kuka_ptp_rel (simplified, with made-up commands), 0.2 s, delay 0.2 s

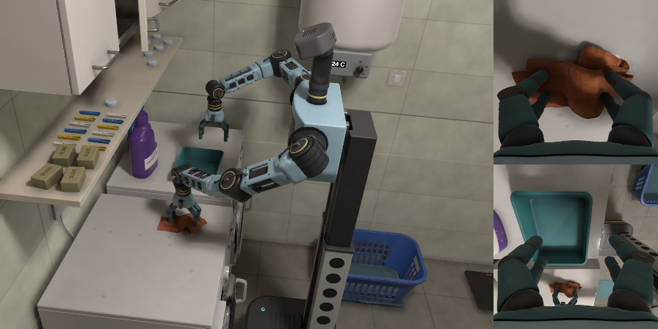R joints 92 74 -110 103 -94 72 30, 438 -376 1051, 0 0 -100, -100 0 0, 94, tips 19 -55 131, 19 55 131, -19 55 131, -19 -55 131. L joints 48 -7 -68 39 45 -73 40, 494 -7 874, -1 0 -100, -100 7 1, 80, tips 18 49 131, 19 -48 131, -19 -48 131, -19 48 131. Torso joints 886. Base. Camera 187 1386 2106, 5 -83 -56, -99 -9 6

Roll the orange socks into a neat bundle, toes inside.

R: PTP_REL {A1 -0.02, A2 -0.08, A3 0.00, A4 -0.11, A5 0.04, A6 -0.01, A7 -0.04}
R: GRIP(94.7)
L: PTP_REL {A1 0.04, A2 -0.10, A3 0.02, A4 -0.23, A5 0.03, A6 0.06, A7 -0.10}
L: GRIP(56.9)
L: SET_thumb({thumb_x 0.0, thumb_y -2.9, thumb_z 0.6})
L: SET_index({index_x 0.0, index_y 3.3, index_z 0.0})
L: SET_middle({middle_x 0.0, middle_y 3.5, middle_z 0.0})
L: SET_ring({ring_x 0.0, ring_y -3.2, ring_z -0.2})
